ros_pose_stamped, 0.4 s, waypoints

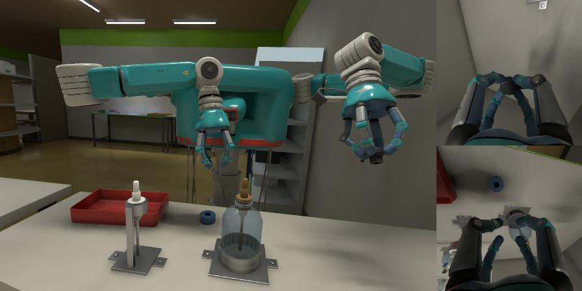R 379 -81 174, 23 13 -97, 72 64 25, 34, tips 0 -23 122, 24 0 122, 0 25 122, -23 0 122. L 525 188 243, 50 -9 -86, -74 -56 -37, 23, tips 0 17 123, 18 0 122, 0 -19 122, -18 0 122. Base. Camera 863 -124 309, -98 9 -19, 8 100 5
right_pose: {position: {x: 0.3788, y: -0.0807, z: 0.1739}, orientation: {x: 0.410, y: 0.903, z: 0.106, w: 0.077}}
right_gripper: {position: 0.0340}
right_thumb: {thumb_x: 0.0000, thumb_y: -0.0228, thumb_z: 0.1222}
right_index: {index_x: 0.0241, index_y: 0.0000, index_z: 0.1222}
right_middle: {middle_x: 0.0000, middle_y: 0.0246, middle_z: 0.1221}
right_ring: {ring_x: -0.0235, ring_y: 0.0000, ring_z: 0.1219}
left_pose: {position: {x: 0.5246, y: 0.1880, z: 0.2434}, orientation: {x: -0.846, y: 0.463, z: -0.249, w: 0.083}}
left_gripper: {position: 0.0232}
left_thumb: {thumb_x: 0.0000, thumb_y: 0.0175, thumb_z: 0.1227}
left_index: {index_x: 0.0182, index_y: 0.0000, index_z: 0.1223}
left_middle: {middle_x: 0.0000, middle_y: -0.0191, middle_z: 0.1222}
left_ring: {ring_x: -0.0185, ring_y: 0.0000, ring_z: 0.1224}
base: {forward: 0.0000, left: 0.0000, turn_left: 0.000}

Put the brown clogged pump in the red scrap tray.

right_pose: {position: {x: 0.4373, y: -0.0568, z: 0.2057}, orientation: {x: 0.660, y: 0.719, z: 0.206, w: 0.070}}
right_gripper: {position: 0.0357}
right_thumb: {thumb_x: 0.0000, thumb_y: -0.0249, thumb_z: 0.1238}
right_index: {index_x: 0.0252, index_y: 0.0000, index_z: 0.1233}
right_middle: {middle_x: 0.0000, middle_y: 0.0248, middle_z: 0.1232}
right_ring: {ring_x: -0.0247, ring_y: 0.0000, ring_z: 0.1230}
left_pose: {position: {x: 0.5248, y: 0.1880, z: 0.2435}, orientation: {x: -0.846, y: 0.463, z: -0.249, w: 0.083}}
left_gripper: {position: 0.0081}
left_thumb: {thumb_x: 0.0000, thumb_y: 0.0034, thumb_z: 0.1157}
left_index: {index_x: -0.0037, index_y: -0.0040, index_z: 0.1103}
left_middle: {middle_x: 0.0020, middle_y: 0.0038, middle_z: 0.1094}
left_ring: {ring_x: 0.0025, ring_y: -0.0040, ring_z: 0.1104}
base: {forward: -0.0001, left: 0.0000, turn_left: 0.000}
